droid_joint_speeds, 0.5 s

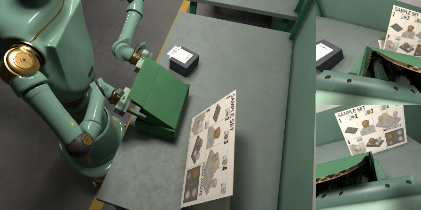R joints 54 34 -104 124 24 -128 150, 419 -142 153, 90 -15 -41, -16 -99 0, 32. L joints 63 34 -110 120 11 -100 135, 451 92 149, 90 -13 -41, -15 -99 -1, 32. Torso joints 403. Base. Camera 599 -761 1155, -11 55 -83, 99 17 -2

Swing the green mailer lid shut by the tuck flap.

[-0.14, 0.40, 0.05, 0.45, -0.15, 0.24, -0.18, 0.71, 0.30, 0.49, -0.22, 0.52, -0.04, 0.36, -0.25, 0.41, 0.001, 0.000, 0.000, 0.000]
